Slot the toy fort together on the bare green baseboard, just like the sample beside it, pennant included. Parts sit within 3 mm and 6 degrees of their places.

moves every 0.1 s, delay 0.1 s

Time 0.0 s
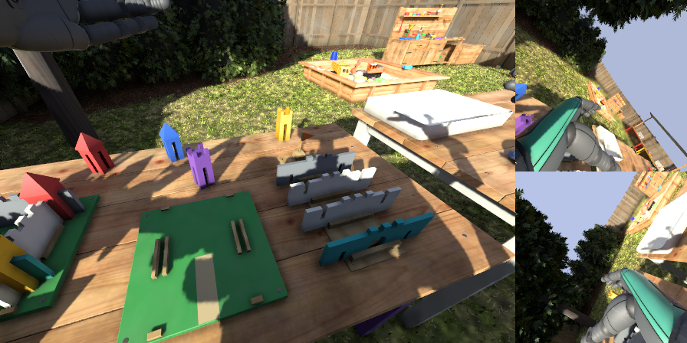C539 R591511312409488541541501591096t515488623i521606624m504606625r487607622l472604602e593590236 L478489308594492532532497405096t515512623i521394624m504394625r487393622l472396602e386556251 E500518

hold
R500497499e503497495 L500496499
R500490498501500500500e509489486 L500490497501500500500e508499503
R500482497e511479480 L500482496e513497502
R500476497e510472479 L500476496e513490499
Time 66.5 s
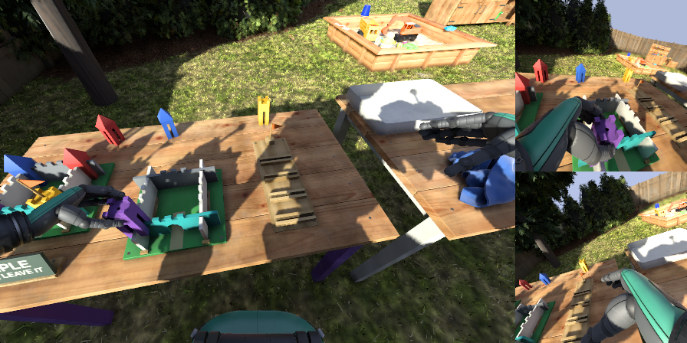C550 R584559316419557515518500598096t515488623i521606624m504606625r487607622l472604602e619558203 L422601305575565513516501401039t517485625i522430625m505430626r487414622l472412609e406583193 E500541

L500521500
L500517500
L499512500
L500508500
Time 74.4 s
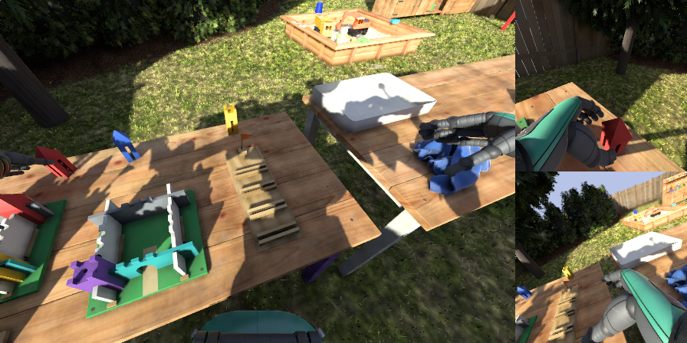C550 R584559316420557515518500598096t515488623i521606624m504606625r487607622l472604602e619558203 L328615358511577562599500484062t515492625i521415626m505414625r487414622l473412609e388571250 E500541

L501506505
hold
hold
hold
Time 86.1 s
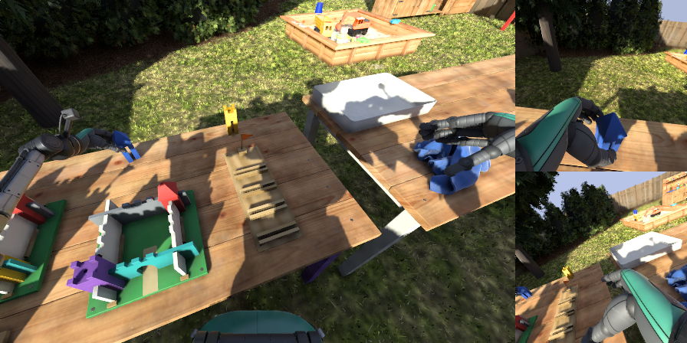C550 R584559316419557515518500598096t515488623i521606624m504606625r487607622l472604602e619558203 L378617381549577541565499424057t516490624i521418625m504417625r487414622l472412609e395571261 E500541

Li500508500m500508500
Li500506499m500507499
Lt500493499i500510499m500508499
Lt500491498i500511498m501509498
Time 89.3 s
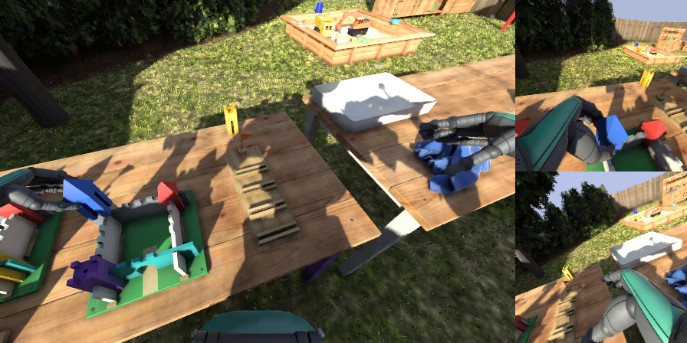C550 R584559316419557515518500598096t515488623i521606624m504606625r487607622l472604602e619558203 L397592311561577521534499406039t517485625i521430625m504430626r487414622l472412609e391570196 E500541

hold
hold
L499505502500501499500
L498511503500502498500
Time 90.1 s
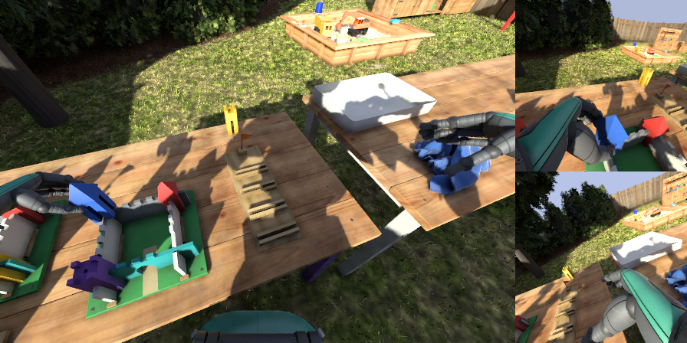C550 R584559316419557515518500598096t515488623i521606624m504606625r487607622l472604602e619558203 L396598312562576520532499405039t517485625i521430625m504430626r487414622l472412609e391572197 E500541

L500515500
L500521500
L499524500
L499523500
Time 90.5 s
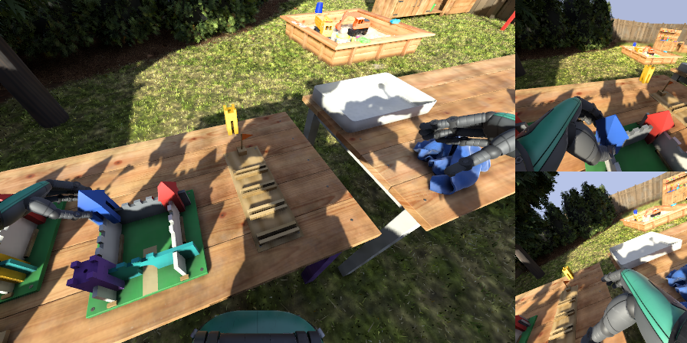C550 R584559316419557515518500598096t515488623i521606624m504606625r487607622l472604602e619558203 L396606312562575520532499405039t517485625i521430625m504430626r487414622l472412609e393574197 E500541

L500519500
L500514500
L500510499
L500507499
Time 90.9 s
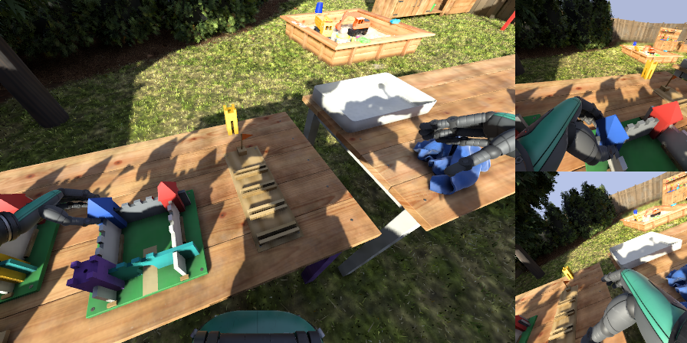C550 R584559316419557515518500598096t515488623i521606624m504606625r487607622l472604602e619558203 L396613312562576520532499405039t517485625i521430625m504430626r487414622l472412609e395576197 E500541

L500504500
hold
Li501497500m500497499
Li501496500m500495499
Li501495501m500494499
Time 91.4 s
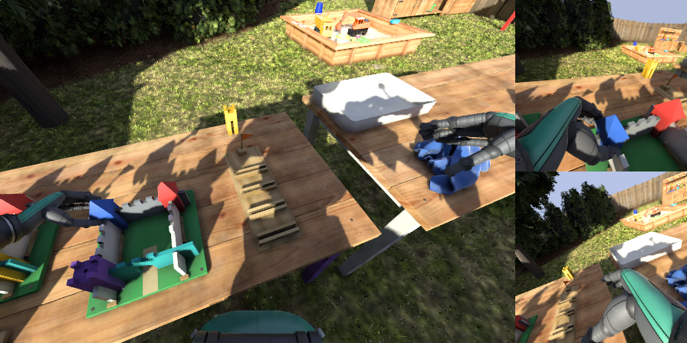C550 R584559316419557515518500598096t515488623i521606624m504606625r487607622l472604602e619558204 L396614312562575520532499405040t517484625i521429625m504428625r487414622l472412609e395576198 E500541

hold
Li500502501m501502500
Lt499493499i500503500
Lt500498500i500501500m500501500
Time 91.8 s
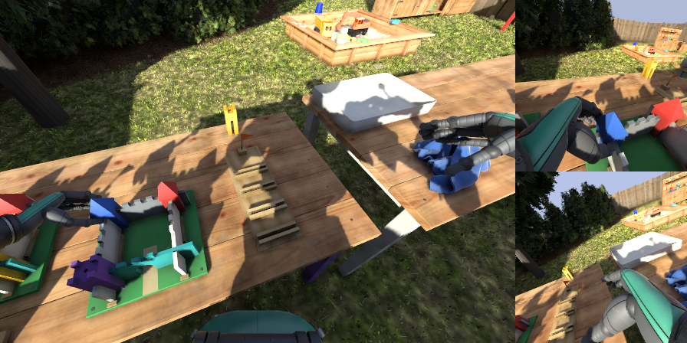C550 R584559316419557515518500598096t515488623i521606624m504606625r487607622l472604602e619558204 L396614312562576520532499405040t518481625i522426626m505425625r487414622l472412609e395576197 E500541

Lt500501500i500499500m499499500r500499500l500499500
Lt500501500i500498500m499497500r500498500l500498500
L501501501t500501500i500497500m500497500r500497500l500499500
Lt500502500i500496500m500496500r500497500l500498499
L499499500t499506500i500491500m500494500r500494500l500495498
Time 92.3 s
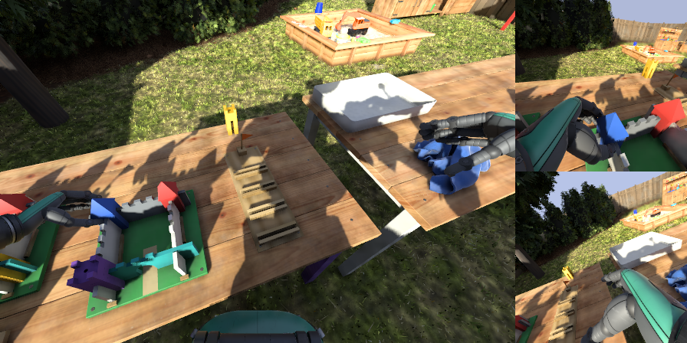C550 R584559316419557515518500598096t515488623i521606624m504606625r487607622l472604602e619558204 L396614312562576520532499405045t518484625i522425626m504422625r487412622l472411609e395576198 E500541

L493492498t498510499i500487499m500492500r500492500l500493497
L486482496t498507499i499490499m500495500r500495500l500496499
L482471493i499497499m500497500r500499500l501500500
L481462493t499501500r500503500l500503501e490487498
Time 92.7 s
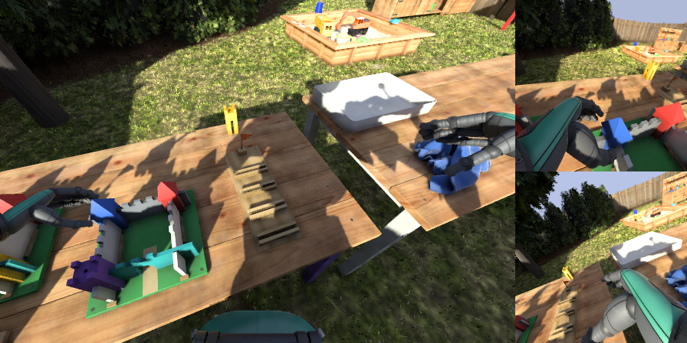C550 R584559316419557515518500598096t515488623i521606624m504606625r487607622l472604602e619558203 L391607310562576520532499405063t516492624i521413625m504415625r487405622l472405607e394574197 E500541

L488455495t499500500i500502500r500504500l500503501
L496453498r500505500l500503501
L500461500r500505500l500503501
L500473500r500505500l500504501
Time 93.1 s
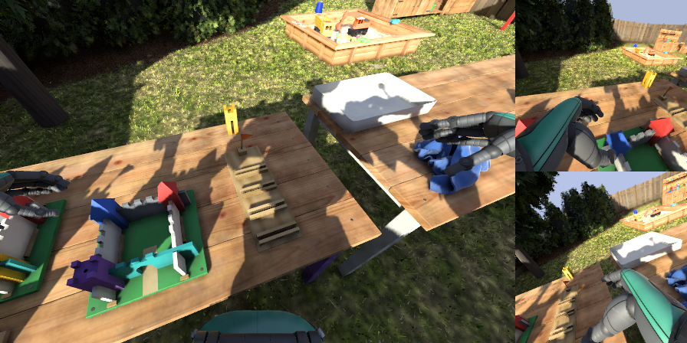C550 R584559316419557515518500598096t515488623i521606624m504606625r487607622l472604602e619558203 L388589309562576520532499405062t515492624i521415625m504415625r487411622l473409608e389569197 E500541

L500486500
hold
hold
hold
B501499497
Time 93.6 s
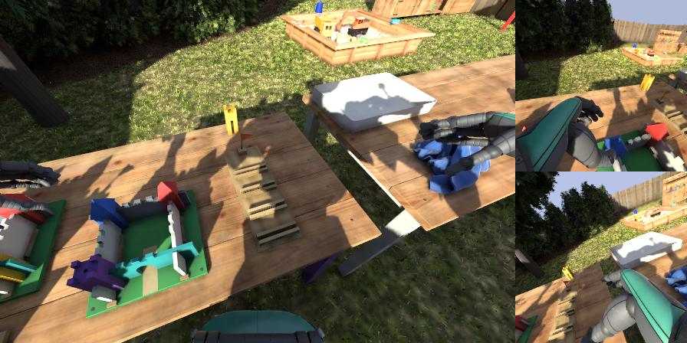C550 R584559316419557515518500598096t515488623i521606624m504606625r487607622l472604602e619558203 L388585309562576520532499405062t515492624i521415625m504415625r487414622l472412609e389569198 E500541

B502497486
B504494471
B506490457
B508487446
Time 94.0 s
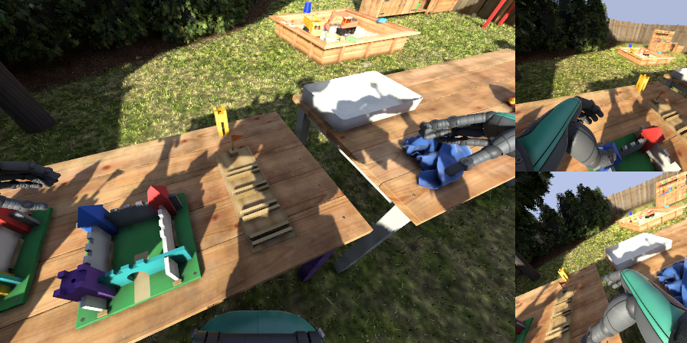C550 R584559316420558515518500598096t515488623i521606624m504606625r487607622l472604602e620558204 L388585309563575520532499405062t515492624i521415625m504415625r487414622l472412609e389569198 E500541

B509485436
B509484430
B510483427
B510483427
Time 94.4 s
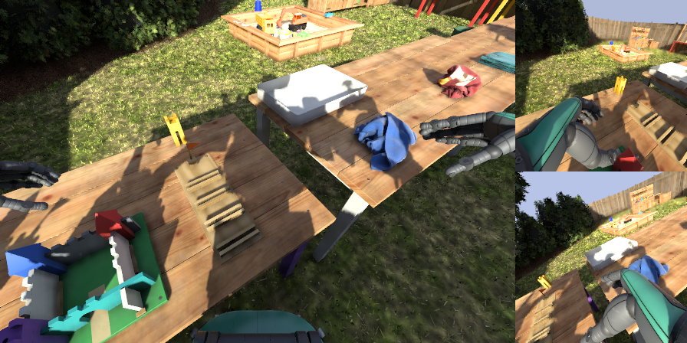C550 R584559316420557515518500598096t515488623i521606624m504606625r487607622l472604602e619558203 L388585309562575520532499405062t515492624i521415625m504415625r487414622l472412609e389569198 E500541

B509484431
B508486438
B507488448
L499499499500500500500 B506491460
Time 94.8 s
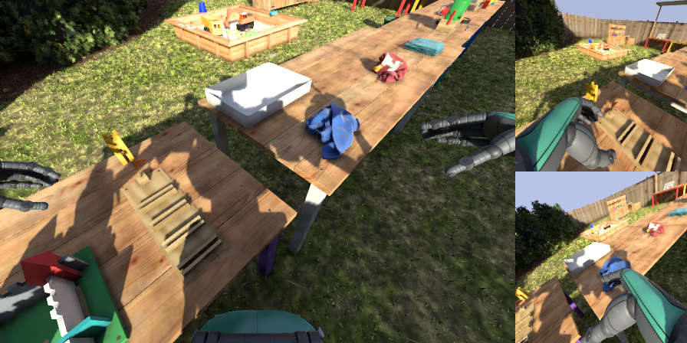C550 R584559316419557515518500598096t515488623i521606624m504606625r487607622l472604602e619558203 L388585309562576520532499405062t515492624i521415625m504415625r487414622l472412609e388569197 E500541

B504494475
B501498489
hold
hold
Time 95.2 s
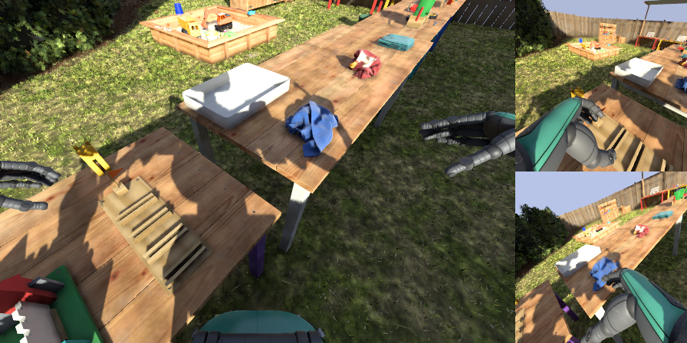C550 R584559316419557515518500598096t515488623i521606624m504606625r487607622l472604602e619558203 L388585309562576520532499405062t515492624i521415625m504415625r487414622l472412609e388568198 E500541

L499500499
hold
hold
hold
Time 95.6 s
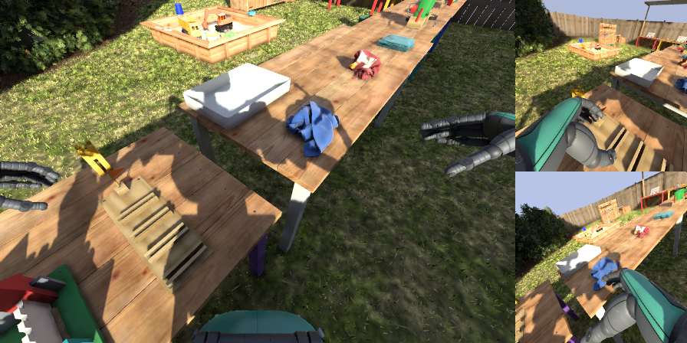C550 R584559316419557515518500598096t515488623i521606624m504606625r487607622l472604602e619558203 L388585309562576520532499405062t515492624i521415625m504415625r487414622l472412609e389569197 E500541

hold
L493502508501498499500
L486505518501495498500
L479508529502492497500
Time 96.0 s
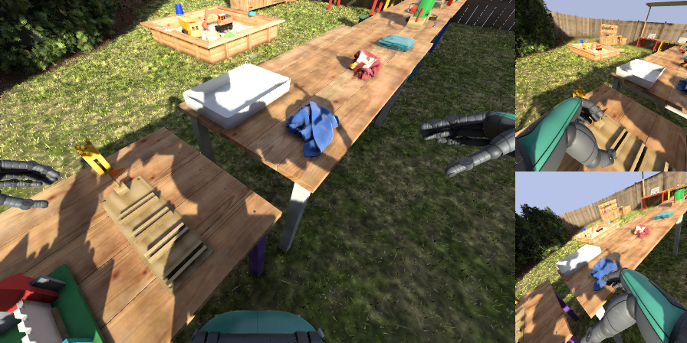C550 R584559316419557515518500598096t515488623i521606624m504606625r487607622l472604602e619558204 L385586313563574523535499406062t515492624i521415625m504415625r487414622l472412609e387569200 E500541

L474511536502490497500
L470512540502489496500
L469512541503488496500
L469512542503487496500
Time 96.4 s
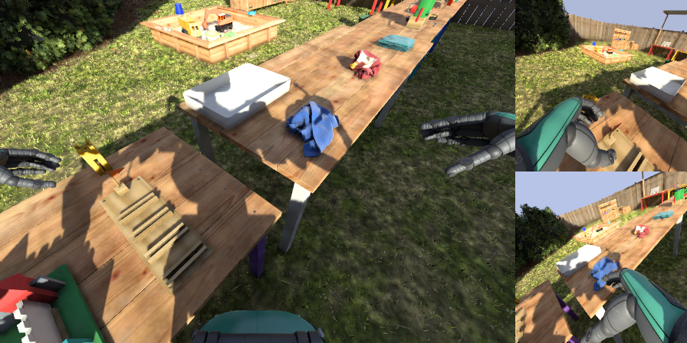C550 R584559316420557515518500598096t515488623i521606624m504606625r487607622l472604602e619558203 L373591329563570534548499412062t515492624i521415625m504415625r487414622l472412609e383567212 E500541

L469512542503487497500
L468512541503487497500
L468512541503488496500
L470514539503488496500
